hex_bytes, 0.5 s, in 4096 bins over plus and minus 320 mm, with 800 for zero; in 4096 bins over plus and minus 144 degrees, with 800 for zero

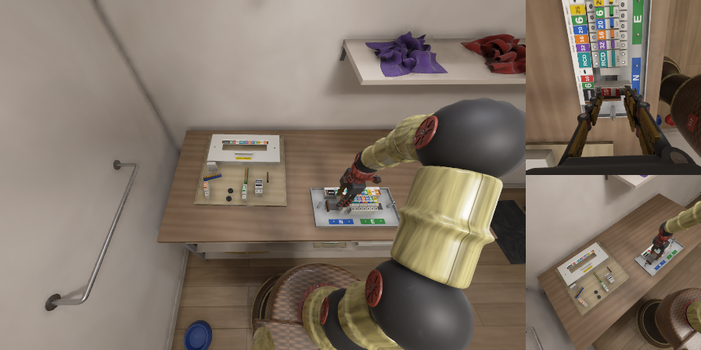R 350 821 405, -1 100 0, 0 0 -100, 44. Base. Camera 1759, 0 84 54, 100 0 0

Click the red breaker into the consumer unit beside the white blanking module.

81A80280F800800800BF2800800800
